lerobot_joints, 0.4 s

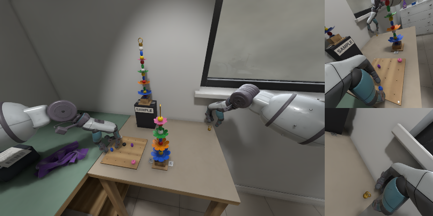R joints 110 50 -71 99 63 -65 17, 852 -208 861, 7 -12 -99, 86 50 1, 32, tips 21 32 153, 34 84 154, 9 84 154. L joints 96 84 -65 122 104 -54 -17, 581 327 839, -11 -9 -99, -64 77 0, 13, tips 21 -34 154, 23 -82 155, 9 -54 93. Torso joints 295. Base. Head 10 30. Camera 263 15 1270, 85 15 -50, 17 -99 0
{"right_j1.pos": 110.0, "right_j2.pos": 49.8, "right_j3.pos": -71.1, "right_j4.pos": 99.1, "right_j5.pos": 63.3, "right_j6.pos": -64.6, "right_j7.pos": 16.9, "right_grip.pos": 27, "right_thumb_x.pos": 21.5, "right_thumb_y.pos": 32.1, "right_thumb_z.pos": 152.9, "right_index_x.pos": 33.6, "right_index_y.pos": 84.2, "right_index_z.pos": 154.5, "right_middle_x.pos": 8.7, "right_middle_y.pos": 84.1, "right_middle_z.pos": 154.3, "left_j1.pos": 96.4, "left_j2.pos": 84.3, "left_j3.pos": -65.4, "left_j4.pos": 121.6, "left_j5.pos": 103.6, "left_j6.pos": -54.0, "left_j7.pos": -17.1, "left_grip.pos": 11, "left_thumb_x.pos": 21.3, "left_thumb_y.pos": -34.1, "left_thumb_z.pos": 153.6, "left_index_x.pos": 23.1, "left_index_y.pos": -81.8, "left_index_z.pos": 154.8, "left_middle_x.pos": 8.8, "left_middle_y.pos": -54.3, "left_middle_z.pos": 93.0, "t1.pos": 295.3, "forward.pos": 0.0, "left.pos": 0.0, "turn_left.pos": 0.0, "pan.pos": 9.8, "tilt.pos": 29.9}

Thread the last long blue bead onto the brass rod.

{"right_j1.pos": 110.0, "right_j2.pos": 49.8, "right_j3.pos": -71.1, "right_j4.pos": 99.1, "right_j5.pos": 63.3, "right_j6.pos": -64.6, "right_j7.pos": 16.9, "right_grip.pos": 26, "right_thumb_x.pos": 21.5, "right_thumb_y.pos": 32.1, "right_thumb_z.pos": 153.1, "right_index_x.pos": 33.6, "right_index_y.pos": 84.7, "right_index_z.pos": 154.6, "right_middle_x.pos": 8.7, "right_middle_y.pos": 84.6, "right_middle_z.pos": 154.3, "left_j1.pos": 95.5, "left_j2.pos": 84.2, "left_j3.pos": -65.8, "left_j4.pos": 121.3, "left_j5.pos": 103.0, "left_j6.pos": -52.9, "left_j7.pos": -17.5, "left_grip.pos": 12, "left_thumb_x.pos": 21.4, "left_thumb_y.pos": -34.2, "left_thumb_z.pos": 153.6, "left_index_x.pos": 23.2, "left_index_y.pos": -81.2, "left_index_z.pos": 154.8, "left_middle_x.pos": 8.7, "left_middle_y.pos": -54.3, "left_middle_z.pos": 93.1, "t1.pos": 295.3, "forward.pos": 0.1, "left.pos": -0.1, "turn_left.pos": 0.0, "pan.pos": 9.8, "tilt.pos": 29.9}
